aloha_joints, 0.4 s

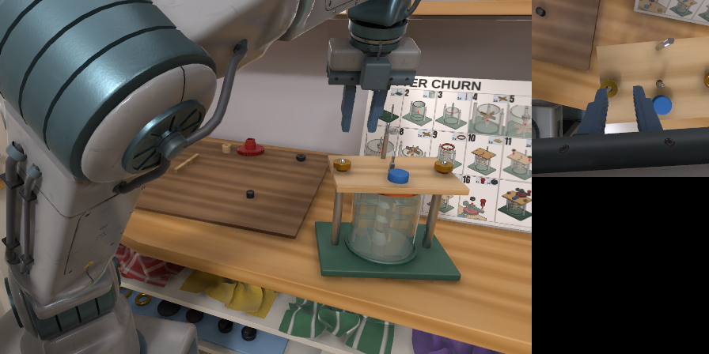R joints -49 -41 -72 90 -30 87 -34, 285 -373 240, 29 4 -96, 14 -99 0, 28. Torso joints 393. Base. Camera -259 -333 390, 89 17 -42, 19 -98 0
[-0.860, -0.718, -1.265, 1.578, -0.524, 1.516, -0.598, 0.26, 0.393, 0.000, 0.000, 0.000]

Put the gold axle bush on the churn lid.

[-0.795, -0.633, -1.125, 1.752, -0.460, 1.443, -0.446, 0.26, 0.395, 0.000, 0.000, 0.000]
